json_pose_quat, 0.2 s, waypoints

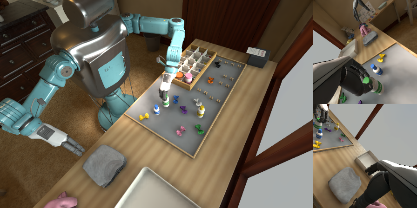R 417 -458 212, 0 0 -100, 99 17 0, 96, tips 15 -12 123, 21 106 124, 4 106 125. L 547 13 118, 0 0 -100, -26 97 0, 16, tips 15 -31 124, 21 -62 126, 4 -62 125. Base. Camera 850 -415 763, -39 45 -81, 81 58 -7
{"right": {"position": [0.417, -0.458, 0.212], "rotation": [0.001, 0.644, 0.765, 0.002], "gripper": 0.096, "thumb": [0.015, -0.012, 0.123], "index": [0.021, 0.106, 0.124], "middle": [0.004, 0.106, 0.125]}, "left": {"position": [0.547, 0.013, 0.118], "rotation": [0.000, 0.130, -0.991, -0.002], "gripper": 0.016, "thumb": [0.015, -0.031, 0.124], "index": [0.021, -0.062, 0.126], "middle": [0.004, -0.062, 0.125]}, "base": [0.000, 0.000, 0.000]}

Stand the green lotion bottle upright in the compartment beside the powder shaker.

{"left": {"position": [0.550, 0.047, 0.151], "gripper": 0.001, "thumb": [0.016, -0.042, 0.121], "index": [0.020, -0.054, 0.123], "middle": [0.004, -0.058, 0.123]}}
